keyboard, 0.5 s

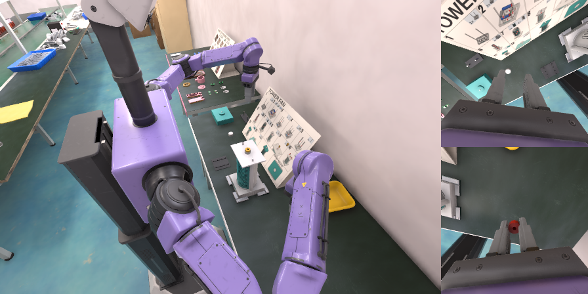R 199 621 342, 0 100 0, 69 0 -72, 21. L 102 530 884, 0 100 -1, -44 -1 -90, 35. Base. Camera 812, -5 69 72, 100 7 0

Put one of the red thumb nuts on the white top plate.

R> a44 r35 w80 q19 x20
